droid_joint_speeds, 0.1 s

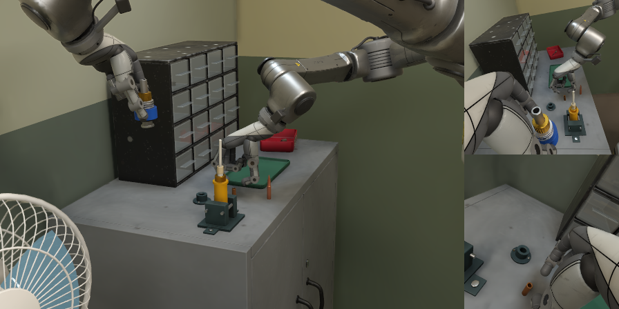R joints 65 35 -67 100 -139 65 -107, 604 46 935, -1 21 -98, 97 22 4, 15, tips 16 29 122, 18 73 124, 7 47 80, -11 44 71. L joints 103 84 -102 94 151 -64 -37, 575 343 1165, -33 -22 -92, -54 84 0, 19, tips 15 -26 134, 16 -74 135, 7 -49 68, -11 -47 60. Torso joints 779. Base. Camera -66 1000 1364, 55 -78 -30, -82 -57 -2

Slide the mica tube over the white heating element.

[-0.05, -0.09, -0.05, -0.06, -0.11, -0.02, 0.05, 0.89, 0.010, 0.030, 0.000, 0.001, -0.034, 0.004, 0.000, 0.000, 0.000, 0.000, 0.000, 0.000, 0.00, 0.00, 0.00, -0.01, 0.00, 0.00, 0.00, 0.96, 0.000, 0.000, 0.000, 0.000, 0.000, 0.000, 0.000, 0.000, 0.000, 0.000, 0.000, 0.000, -0.001, 0.000, 0.000, 0.00]
